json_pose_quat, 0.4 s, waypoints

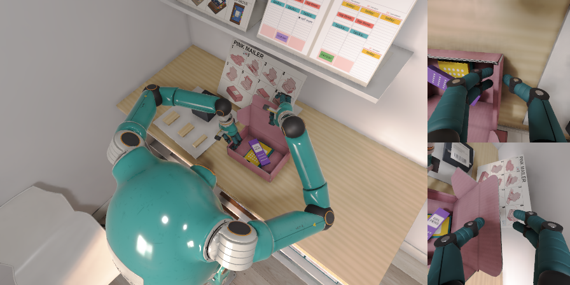R 565 -11 294, 56 62 -55, 69 1 72, 49, tips 0 -34 145, 12 33 147, -12 33 146. L 436 118 61, 0 -14 -99, -2 99 -14, 15, tips 0 15 146, 12 -17 147, -12 -17 147. Base. Camera -91 -382 1190, 35 42 -84, 66 -74 -9
{"right": {"position": [0.565, -0.011, 0.294], "rotation": [0.051, 0.519, 0.710, 0.473], "gripper": 0.049, "thumb": [0.000, -0.034, 0.145], "index": [0.012, 0.033, 0.147], "middle": [-0.012, 0.033, 0.146]}, "left": {"position": [0.436, 0.118, 0.061], "rotation": [0.000, 0.010, -0.997, 0.072], "gripper": 0.015, "thumb": [0.000, 0.015, 0.146], "index": [0.012, -0.017, 0.147], "middle": [-0.012, -0.017, 0.147]}, "base": [0.000, 0.000, 0.000]}

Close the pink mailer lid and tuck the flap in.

{"right": {"position": [0.570, 0.009, 0.257], "rotation": [0.130, 0.492, 0.698, 0.504], "middle": [-0.012, 0.033, 0.147]}, "left": {"gripper": 0.000, "thumb": [0.000, 0.009, 0.145], "index": [0.012, -0.011, 0.147], "middle": [-0.012, -0.011, 0.147]}}
